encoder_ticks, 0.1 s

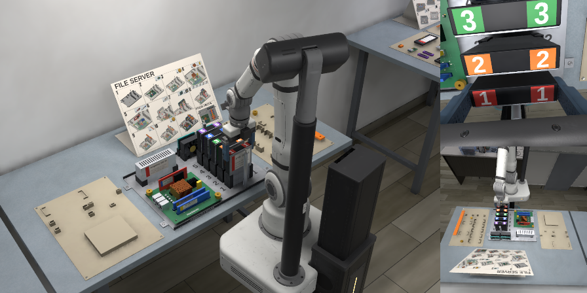R joints 20 2 139 0 39 -13, 356 -105 135, 0 0 -100, -12 -99 0, 101. Torso joints 508. Base. Camera -610 945 1208, 57 -57 -59, -71 -70 -1
2271,2072,3632,2050,2486,1905,101,508,0,0,2048

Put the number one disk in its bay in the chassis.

2271,2073,3631,2052,2487,1902,110,508,0,0,2048
